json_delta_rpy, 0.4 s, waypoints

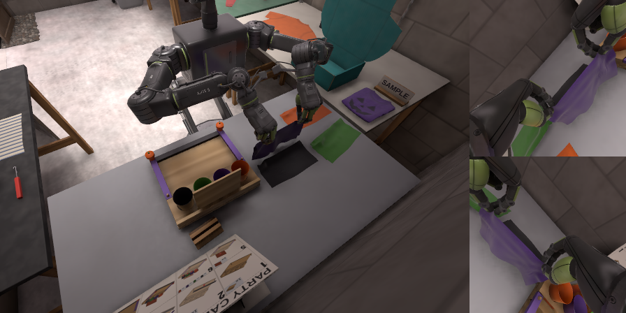R 536 -76 148, 8 0 -100, 96 28 7, 0, tips 16 43 122, 24 58 125, 6 56 125, -10 43 56, -22 42 51. L 531 99 147, 7 0 -100, -96 27 -7, 0, tips 16 -44 122, 23 -57 125, 6 -55 124, -10 -43 56, -22 -42 51. Base. Camera 874 -416 725, -47 30 -83, 53 85 1

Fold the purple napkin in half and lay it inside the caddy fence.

{"right": {"position": {"x": -19.7, "y": -0.4, "z": -29.9}, "rotation": {"roll": -0.2, "pitch": -0.6, "yaw": 0.0}, "thumb": {"thumb_x": 0.0, "thumb_y": 6.0, "thumb_z": -2.2}, "index": {"index_x": -1.4, "index_y": -6.1, "index_z": -2.1}, "middle": {"middle_x": -0.2, "middle_y": -4.5, "middle_z": -2.0}, "ring": {"ring_x": -0.2, "ring_y": 0.4, "ring_z": -0.3}, "little": {"little_x": 0.8, "little_y": -0.9, "little_z": 0.8}}, "left": {"position": {"x": -17.2, "y": -0.3, "z": -30.1}, "rotation": {"roll": 0.3, "pitch": -0.4, "yaw": 0.0}, "thumb": {"thumb_x": 1.0, "thumb_y": -6.3, "thumb_z": -2.3}, "index": {"index_x": -1.1, "index_y": 5.9, "index_z": -2.1}, "middle": {"middle_x": -0.1, "middle_y": 3.3, "middle_z": -1.4}, "ring": {"ring_x": -0.2, "ring_y": 0.1, "ring_z": 0.1}, "little": {"little_x": 0.6, "little_y": 0.4, "little_z": 0.4}}}
